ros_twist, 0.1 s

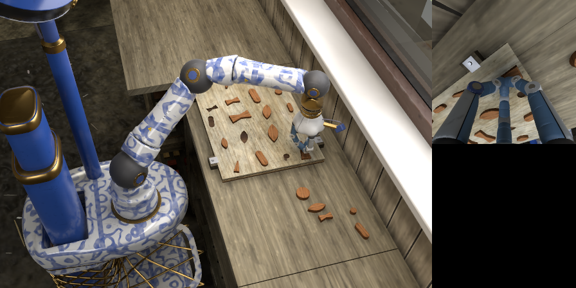R 586 -48 839, 2 1 -100, -91 -41 -2, 0, tips 0 -5 146, 6 4 145, -5 4 145. Base. Camera 90 -921 1943, 16 64 -75, 97 -25 0

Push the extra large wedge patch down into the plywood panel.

twist: {linear: {x: 0.002, y: -0.016, z: 0.083}, angular: {x: 0.00, y: 0.00, z: 0.00}}
gripper: {position: 0.008}
thumb: {thumb_x: 0.000, thumb_y: -0.011, thumb_z: 0.008}
index: {index_x: 0.021, index_y: 0.010, index_z: 0.011}
middle: {middle_x: -0.016, middle_y: 0.005, middle_z: 0.011}
cmd_vel: {linear: {x: 0.000, y: 0.000}, angular: {z: 0.00}}
